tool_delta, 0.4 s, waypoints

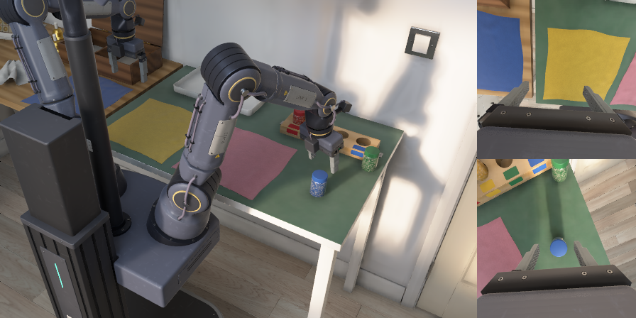R 247 803 1027, 21 96 17, 64 0 -77, 70. L -337 740 1389, 0 100 0, 87 0 -50, 110. Base. Camera 912, 1 61 79, 100 -2 0

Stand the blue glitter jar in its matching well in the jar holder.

R480502564500500500500 L500500500 B500500500
